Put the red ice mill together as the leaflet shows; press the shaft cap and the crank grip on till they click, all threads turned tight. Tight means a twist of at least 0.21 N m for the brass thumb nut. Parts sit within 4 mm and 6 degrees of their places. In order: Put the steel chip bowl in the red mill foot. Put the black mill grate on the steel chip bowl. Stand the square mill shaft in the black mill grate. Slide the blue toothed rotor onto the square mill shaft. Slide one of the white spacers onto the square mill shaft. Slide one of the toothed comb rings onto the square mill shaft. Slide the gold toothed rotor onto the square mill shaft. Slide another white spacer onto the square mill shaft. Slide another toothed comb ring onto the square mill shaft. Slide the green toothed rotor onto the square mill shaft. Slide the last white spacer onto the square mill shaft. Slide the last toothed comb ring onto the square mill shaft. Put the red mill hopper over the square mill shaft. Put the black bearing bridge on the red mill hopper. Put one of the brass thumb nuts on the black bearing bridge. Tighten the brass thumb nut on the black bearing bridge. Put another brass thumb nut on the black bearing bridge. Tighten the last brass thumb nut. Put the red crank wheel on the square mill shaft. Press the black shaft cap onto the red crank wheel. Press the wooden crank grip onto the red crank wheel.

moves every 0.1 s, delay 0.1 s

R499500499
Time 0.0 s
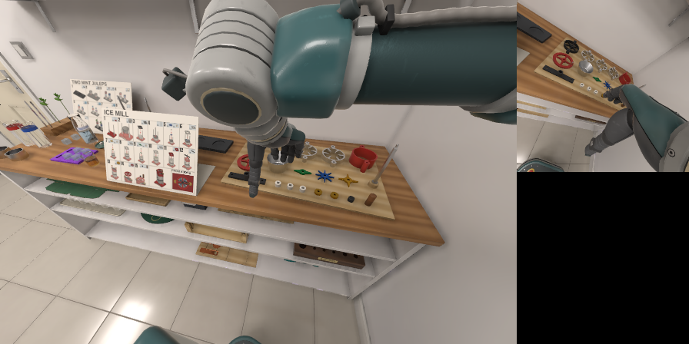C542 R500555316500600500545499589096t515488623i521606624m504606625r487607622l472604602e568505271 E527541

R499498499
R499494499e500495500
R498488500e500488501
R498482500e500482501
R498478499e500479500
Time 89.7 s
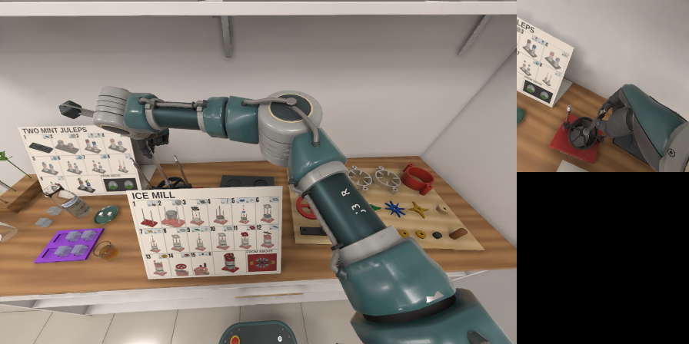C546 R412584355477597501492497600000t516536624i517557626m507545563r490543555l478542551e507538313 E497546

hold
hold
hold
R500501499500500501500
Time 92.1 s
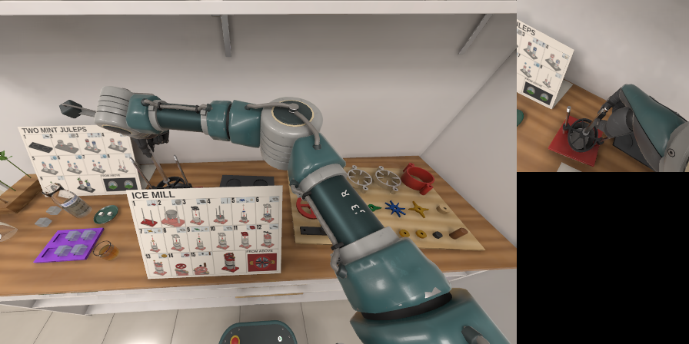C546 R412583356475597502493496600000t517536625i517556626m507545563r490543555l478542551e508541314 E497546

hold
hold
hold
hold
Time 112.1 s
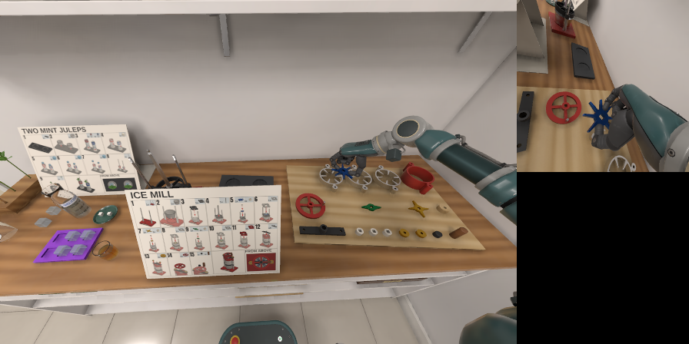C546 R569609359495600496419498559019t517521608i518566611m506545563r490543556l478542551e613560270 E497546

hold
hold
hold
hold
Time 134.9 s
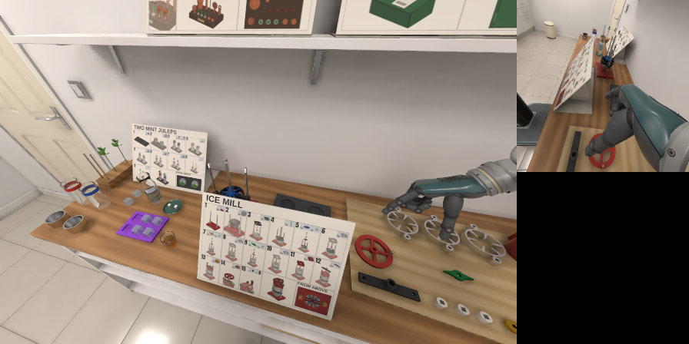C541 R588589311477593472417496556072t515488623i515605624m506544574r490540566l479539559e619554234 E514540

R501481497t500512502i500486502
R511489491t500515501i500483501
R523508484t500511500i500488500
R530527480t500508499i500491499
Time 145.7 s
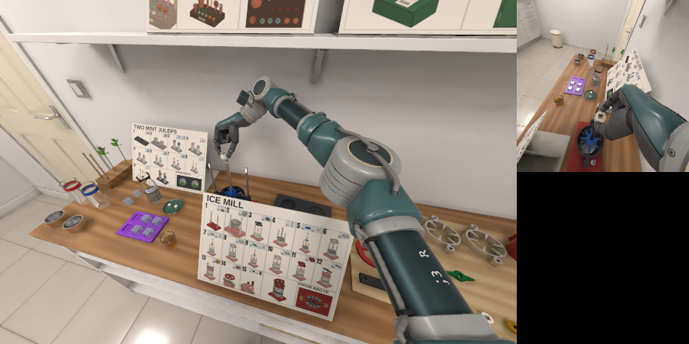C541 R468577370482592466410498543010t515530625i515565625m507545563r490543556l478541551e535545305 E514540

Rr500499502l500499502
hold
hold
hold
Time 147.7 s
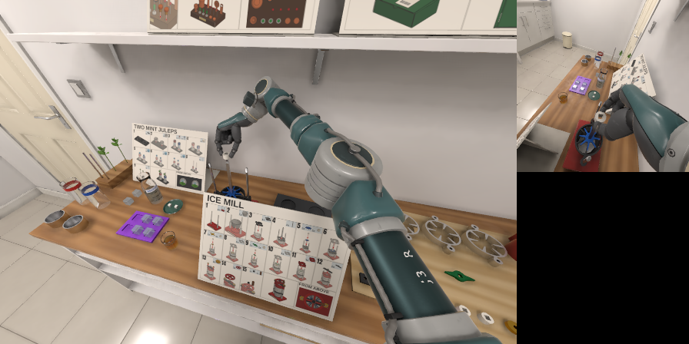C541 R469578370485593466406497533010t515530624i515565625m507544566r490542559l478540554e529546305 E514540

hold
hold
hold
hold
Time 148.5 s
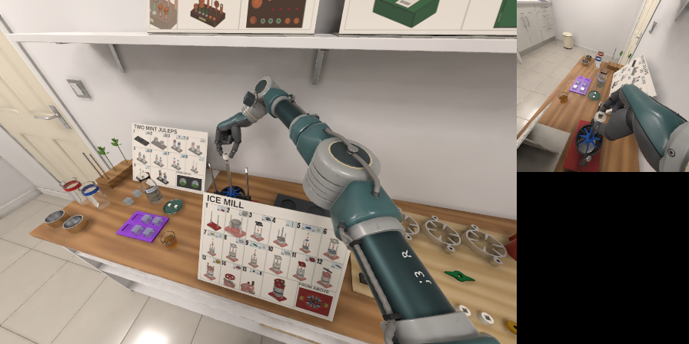C541 R469578370485593466406497533010t515530624i515565625m507544566r490542559l478540554e528546305 E514540

R501502497
R500502498
R499504498
R499505497
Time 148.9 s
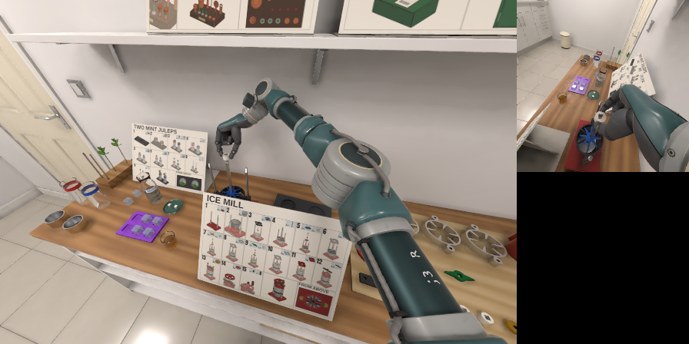C541 R469579369484593466407497535010t515530624i515565625m507544566r490542559l478540554e532547306 E514540

R500506498e500500499
R501507498
R501507498
R500507498
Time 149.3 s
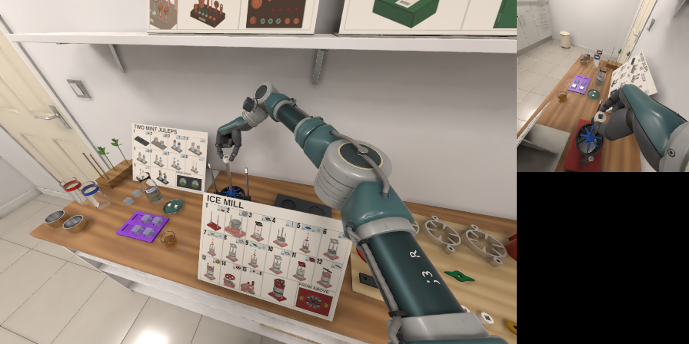C541 R469581369484593466407497535010t515530624i515565625m507544566r490542559l478540554e533547306 E514540

R500506498
R499506498
hold
R500501498
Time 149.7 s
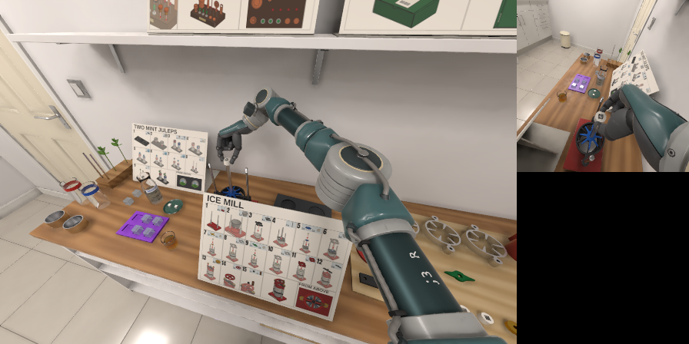C541 R469584369484593466407497535010t515530624i515565625m507544566r490542559l478540554e534549306 E514540

hold
hold
hold
R500509498500501500500
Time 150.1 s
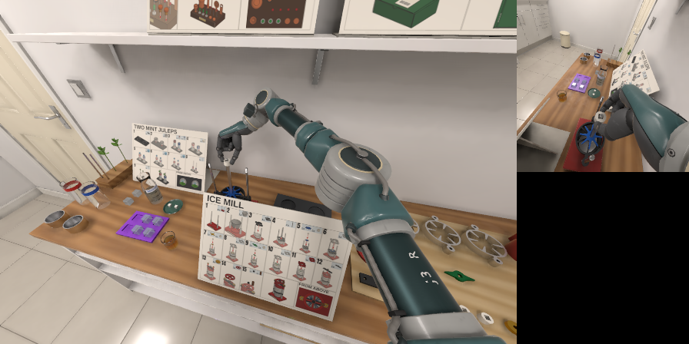C541 R469584369484593466407497535010t515530624i515565625m507544566r490542559l478540554e534549306 E514540

R500519498499503500500
R500529499499503500500
R499533499500503500500
R499537499500503500500
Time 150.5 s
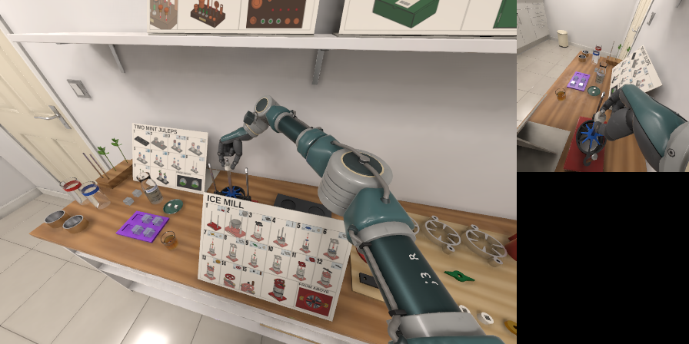C541 R469591370483592466407497538010t515530624i515565625m507544566r490542559l478540554e536553306 E514540

R500537498500503500500
R500537498
R500536498501502500500e499517500
R499535499e494517500
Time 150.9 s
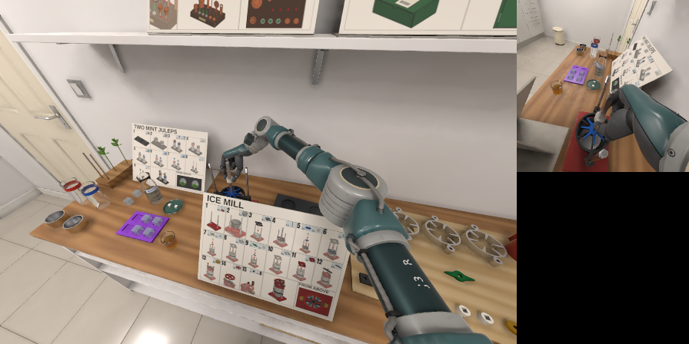C541 R469607370482592466409497541010t515530624i515565625m507544566r490542559l478540554e538561306 E514540

R500531499e492516500
R499523499500500500500
R500513499
R500506498
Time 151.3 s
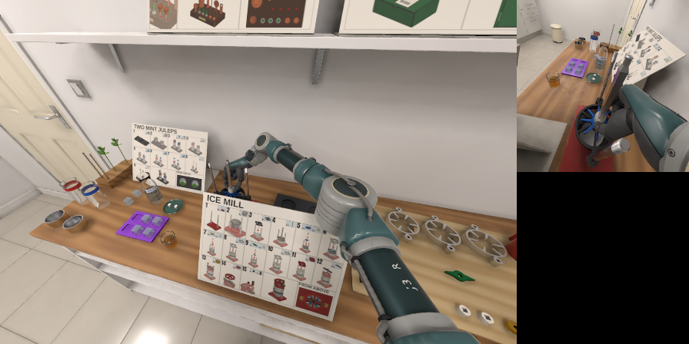C541 R469619370481592467409497542010t515530624i515565625m507544566r490542559l478540554e537567305 E514540

hold
hold
hold
hold
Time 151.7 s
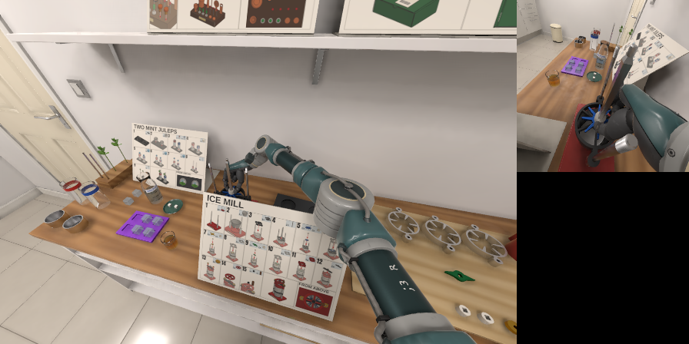C541 R469621370481592467409497542010t515530624i515565625m507544566r490542559l478540554e536568305 E514540

hold
R500498499
hold
R499499499
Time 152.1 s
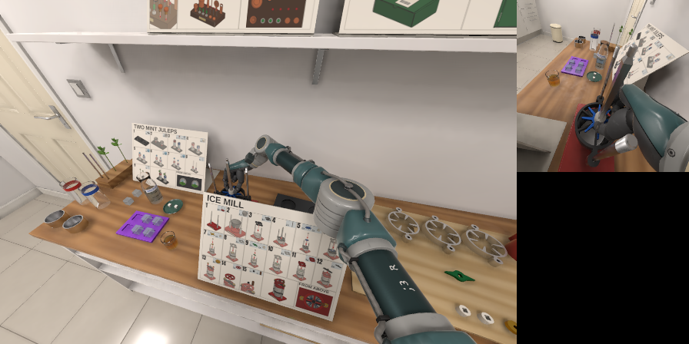C541 R469621370482592467409497542010t515530624i515565625m507544566r490542559l478540554e536568305 E514540

hold
hold
hold
Rt500504499i501496499
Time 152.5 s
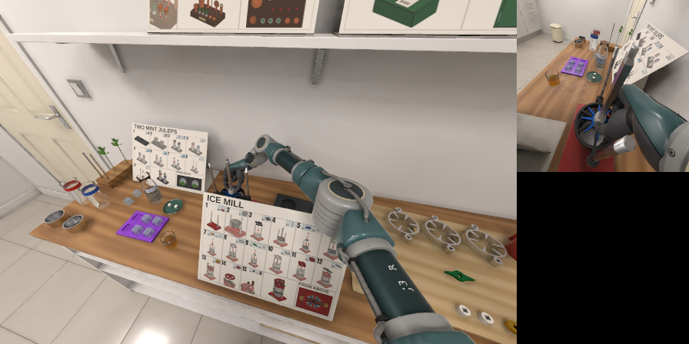C541 R469621370482592467409497542010t515530624i515565625m507544566r490542559l478540554e536568305 E514540

Rt500501500i500499500
Rt500499500i500501500
Rt500499500i500501500
Rt500498500i500502500
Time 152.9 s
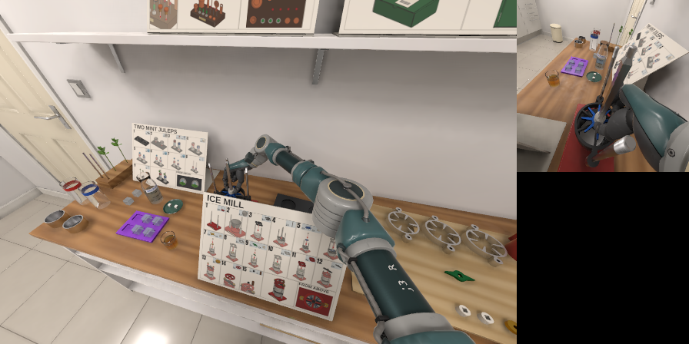C541 R469621370482592467409497542011t515529625i515566626m507544566r490542559l478540554e536568305 E514540

Rt500497500i500503500
R500499498
Rt500497500i500501500m500499503r500500502l500500502
Rm500499505l500500503
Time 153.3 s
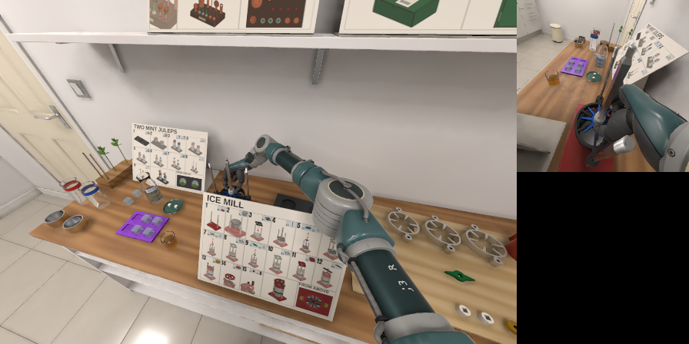C541 R469621370482592467409497542015t515526625i515569626m507544566r490542559l478540554e536568305 E514540

Rm499500506l500500503
R500498498r500500502l500500502
R500489498l500500502
R500477498m500500502r500500502
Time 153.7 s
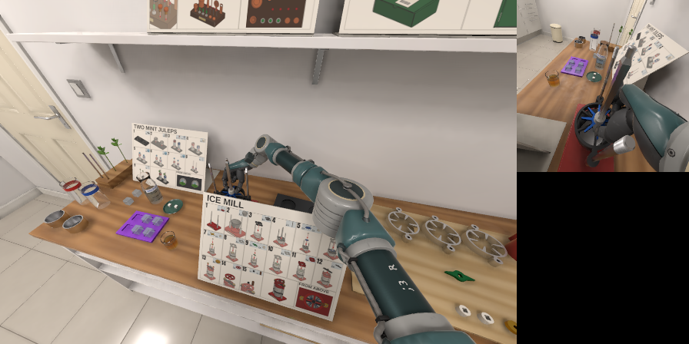C541 R469620370482592467409497542017t514524625i515569626m506544572r490542561l478540557e536568305 E514540

R500463498r500500502
R500454498r500500502l501500501
R499448498e500472502
R499448498r500499501e497471500
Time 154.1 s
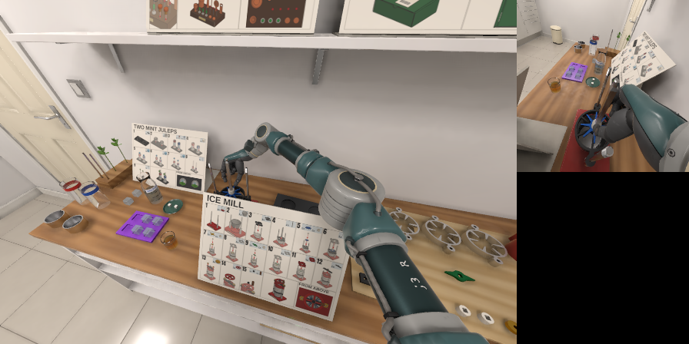C541 R469607370481593467409497542017t514524625i515569626m506543574r490541564l478540558e539562306 E514540

R500448497r500499501l500499501e496470501
R502451497500501500500
R511461497500508500500
R520477496500515500500r500500501
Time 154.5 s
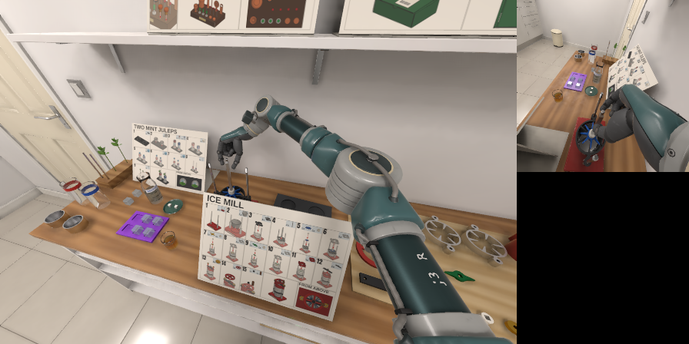C541 R469586370481593467410497543017t514524625i515569626m506543574r490541565l478539559e540549306 E514540

R527493495499519500500
R528502494499519500500
R527507494500519500500
R527508495500519500500e540490484
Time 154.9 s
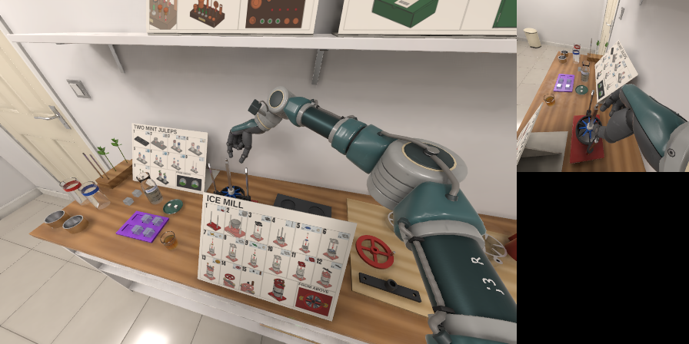C541 R478581369474592472422497563017t514524625i515569626m506543574r490540566l478539560e558545302 E514540

R529508494500520500500
R531508494499520500500
R533509494499519499500
R531508495500518499500e525485481
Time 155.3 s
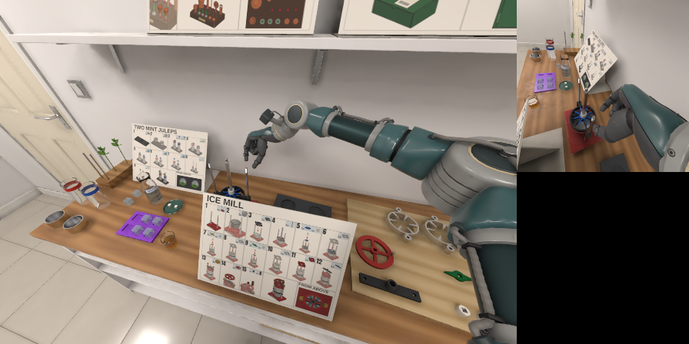C541 R491585367467592480443497582017t514524625i515569626m506543574r490540566l478539560e575540295 E514540

R525506495500515500500e518485484
R517504496500511500500
R508503498
hold
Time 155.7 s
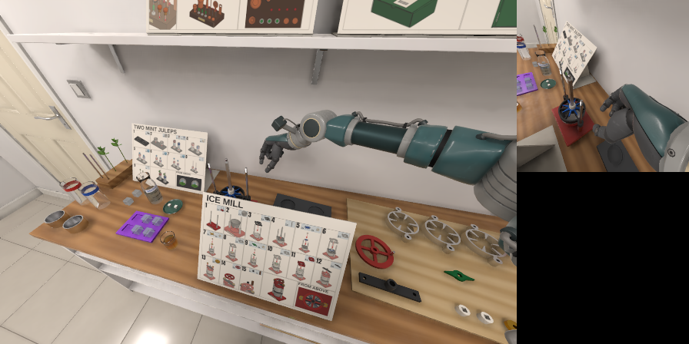C541 R502587366463592487462497592017t514524625i515569626m506543574r490540566l478539560e583533288 E514540

hold
hold
hold
hold
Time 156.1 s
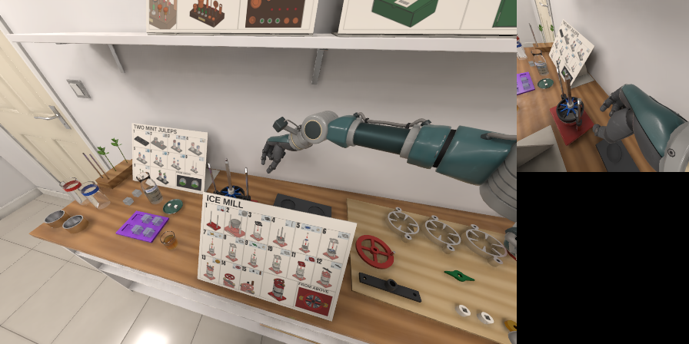C541 R502588366463592488463497593017t514524625i515569626m506543574r490540566l478539560e583533288 E514540

hold
R498500500
hold
hold
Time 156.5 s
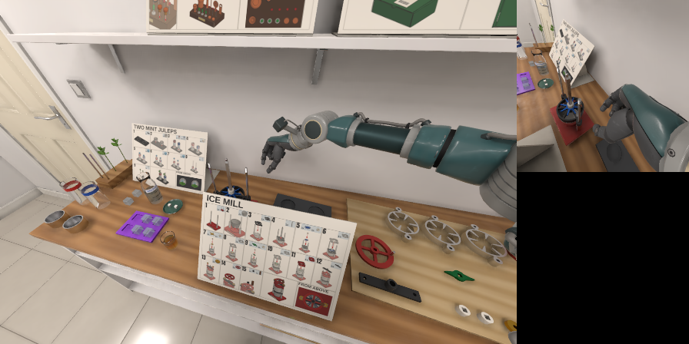C541 R502588366463592488463497593017t514524625i515569626m506543574r490540566l478539560e583533288 E514540

hold
R499499499
R499495499e500496501
R499487499e500488501
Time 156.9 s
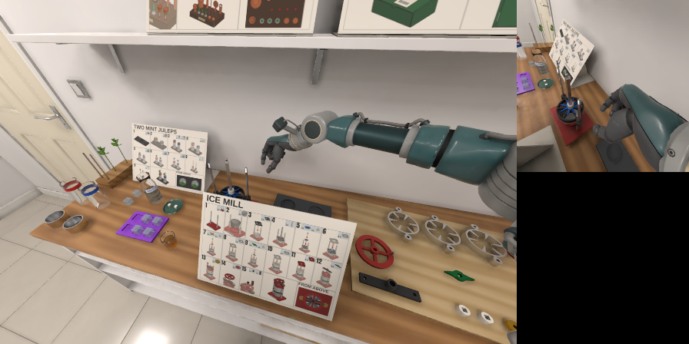C541 R502588366463592488462498593017t514524625i515569626m506543574r490540566l478539560e583533288 E514540

R498479499e499480501
R498474498e499478500
R498473499e500479500
R499475499e500480501
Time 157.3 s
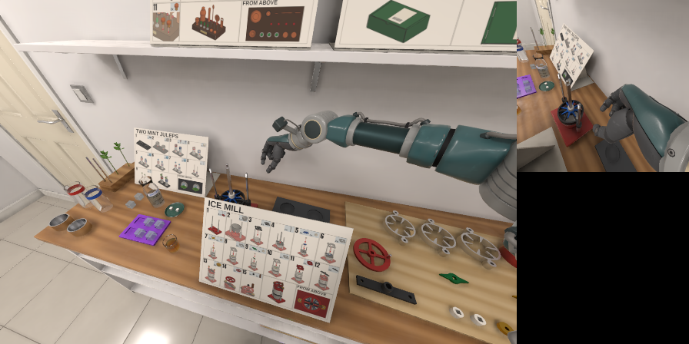C541 R502587366463592488463497593017t514524625i515569626m506543574r490540566l478539560e583533288 E514540

R499477499e500479501
R499479499e500480501
R498485499e500483502
R498493499e499491502
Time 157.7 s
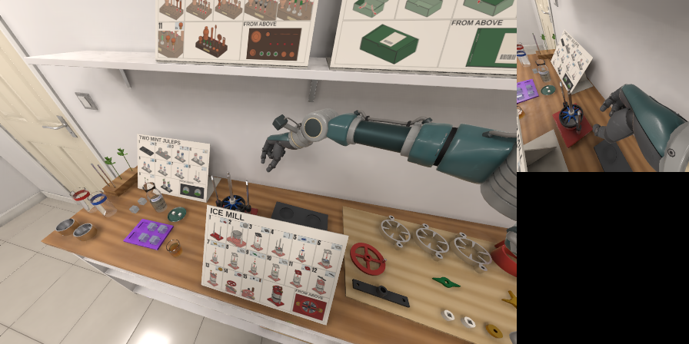C541 R502587366463592488462497593017t514524625i515569626m506543574r490540566l478539560e583533288 E514540

Re499499501
hold
hold
hold
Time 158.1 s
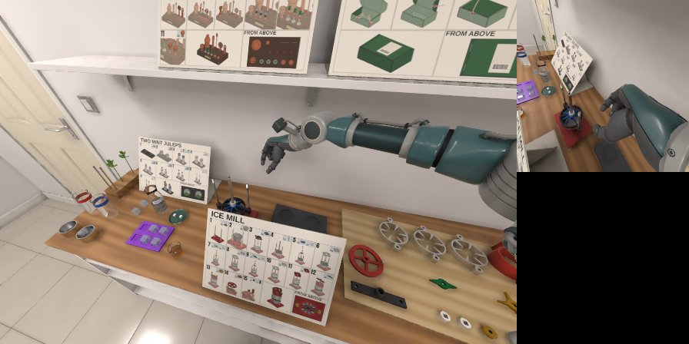C541 R502588366463592487462498593017t514524625i515569626m506543574r490540566l478539560e583533288 E514540

R499488499500501500500
R503479499500502500500
R516479500500508500500
R531489501500513500500
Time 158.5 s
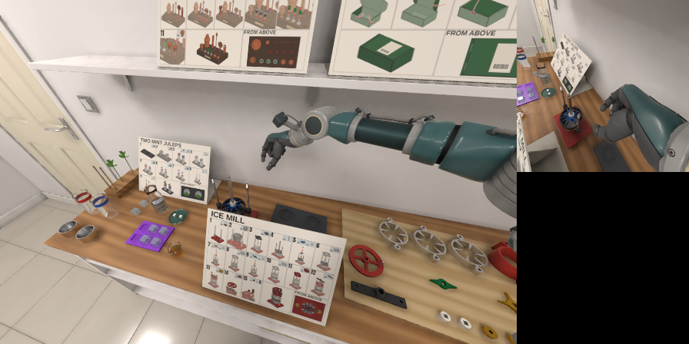C541 R503584366463592488464497593017t514524625i515569626m506543574r490540566l478539560e583531287 E514540

R542503502499517500500
R546515503499519500500e515491483
R546521503499520500500
R545521503500520499500t501499500i500501500
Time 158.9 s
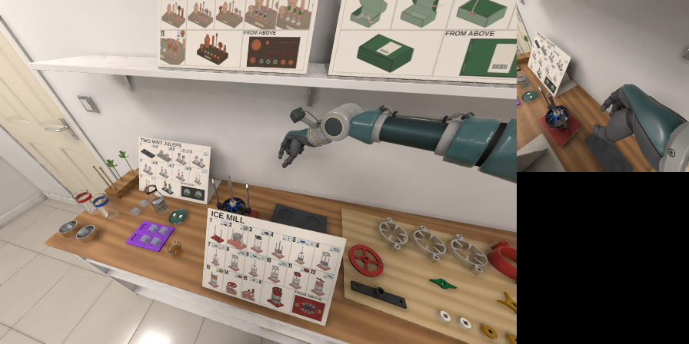C541 R518584367460592496485498599017t515524625i515569626m506543574r490540566l478539560e589527280 E514540

R546522501500520499500e514501486
R547521500500520500500e517509486
R549522498500520500500e521519485
R550522497500520500500e520519485
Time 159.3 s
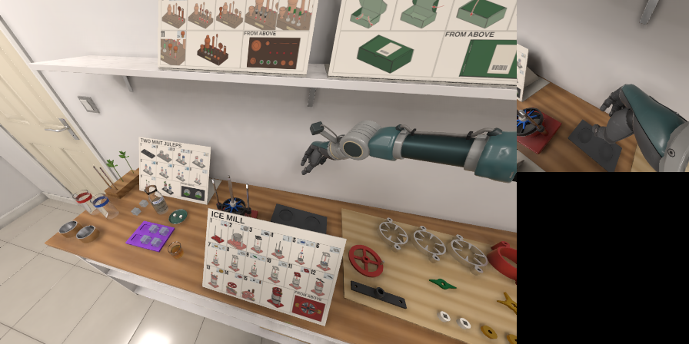C541 R538593369461592507513498599018t515524625i515570626m506543574r490540566l478539560e596527274 E514540

R550521496499520500500e520521484
R550521494499520500500e519523484
R551522492500520500500e517521483
R551521491500520500500
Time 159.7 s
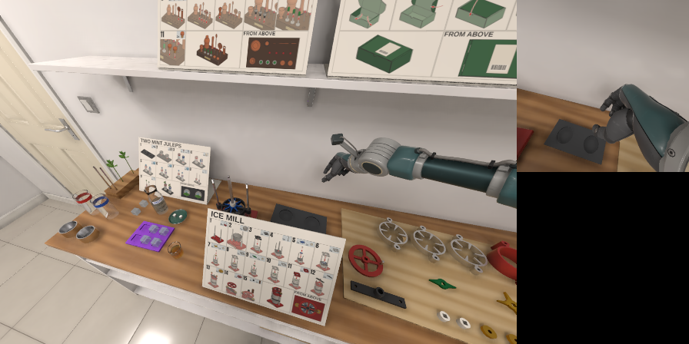C541 R559602368463591517541500591018t515523625i515570626m506544574r490540566l478539560e604535267 E514540

R551521490500520500500
R550521489499520500500
R550521487500520500500e510512485
R550521486500520500500
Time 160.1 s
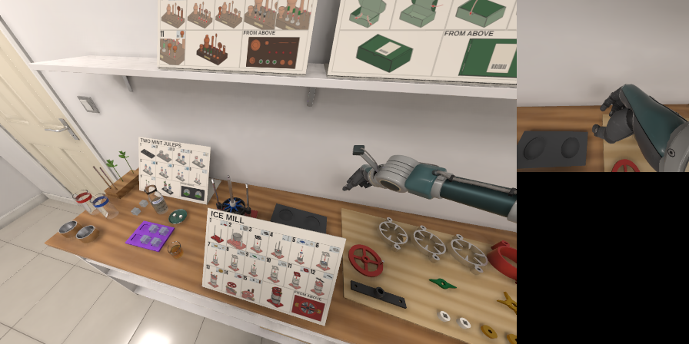C541 R581611365469591526565500576018t515523625i515570626m506544574r490540566l478539560e609541260 E514540

R550522483500519500500e510519484
R550521482499519500500
R550521481499520500500
R548520481500520500500
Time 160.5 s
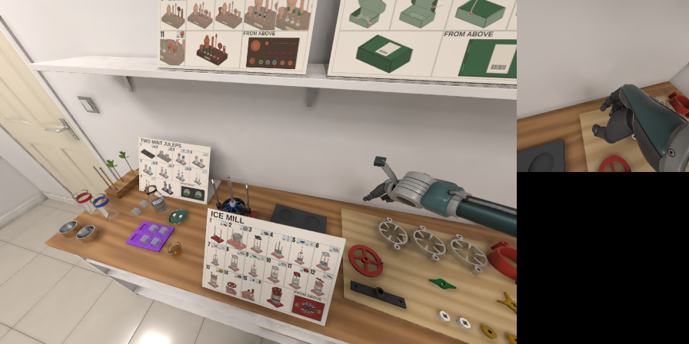C541 R602620359476591533583501556018t515523625i515570626m506544574r490540566l478539560e613548253 E514540

R547521479500519500500
R547521477500519500500e503508492
R546521476500520500500
R546520475500520500500
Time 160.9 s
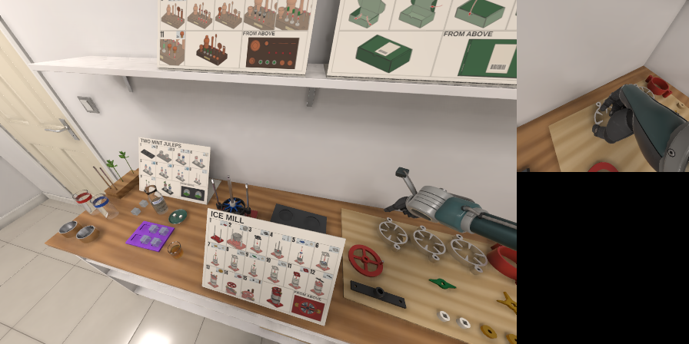C541 R622629351485591538595502531018t515523625i515570626m506544574r490540566l478539560e615552249 E514540

R545521473500520500500
R544522472500520500500e501509498
R543522471500520500500
R542521471500520500500
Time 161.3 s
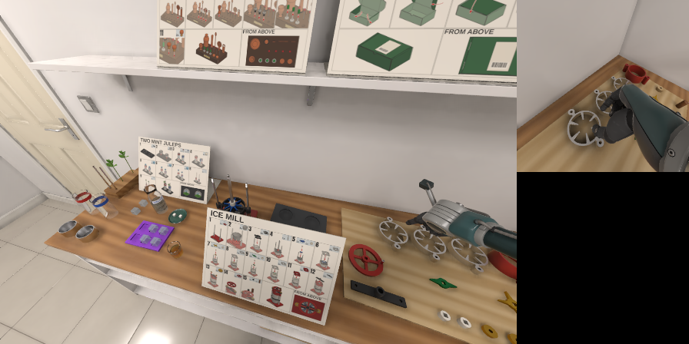C541 R642638341496591541600503503018t515523625i515570626m506544574r490540566l478539560e616556246 E514540

R541523471500519500500
R538524473500518500500
R529528479500514500500e495514513
R518530486500509500500
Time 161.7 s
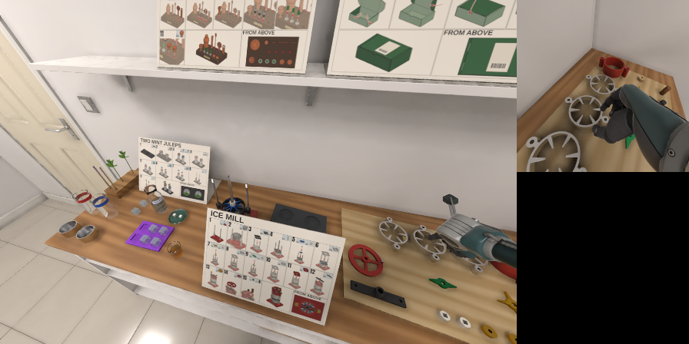C541 R660648330507591541597503476018t515523625i515570626m506544574r490540566l478539560e616561246 E514540

R508528493500504500500
R501524496499502500500e494520507
R499513498
hold
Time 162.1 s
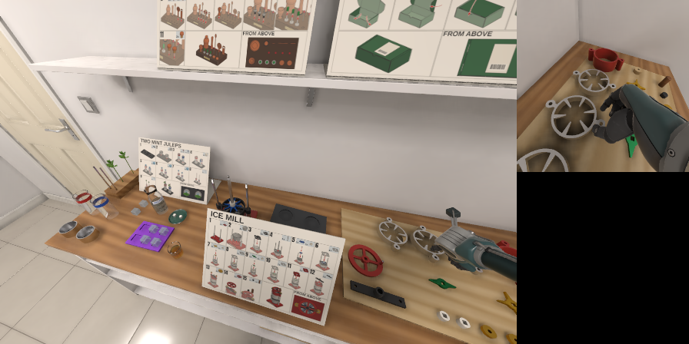C541 R666660326510591540595504468018t515523625i515570626m506544574r490540566l478539560e614568251 E514540

hold
hold
hold
hold
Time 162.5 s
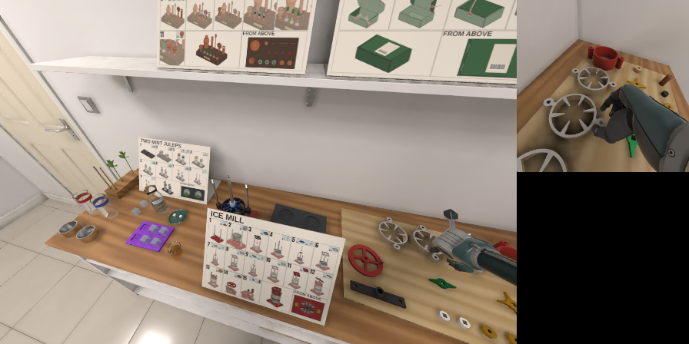C541 R666661326510591539595503468018t515523625i515570626m506544574r490540566l478539560e613569251 E514540

hold
R498499499
hold
R498499500
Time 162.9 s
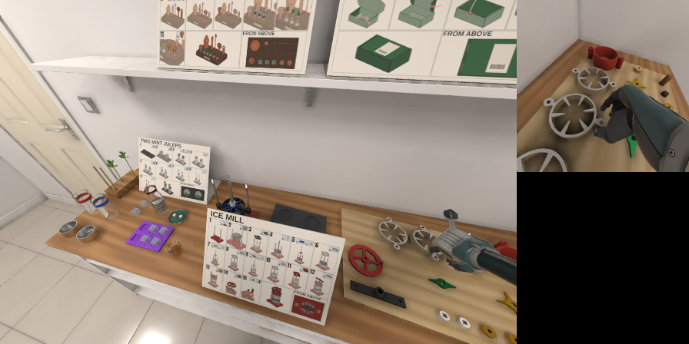C541 R666661326510591539595503468018t515523625i515570626m506544574r490540566l478539560e613569251 E514540

hold
hold
hold
R498507499
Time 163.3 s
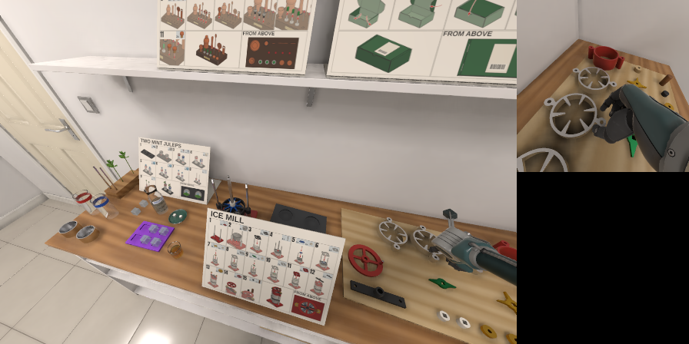C541 R666661326510591539595503468018t515523625i515570626m506544574r490540566l478539560e613569251 E514540

R498515499501499499500
R498519499
R499516499500500499500
R499509499
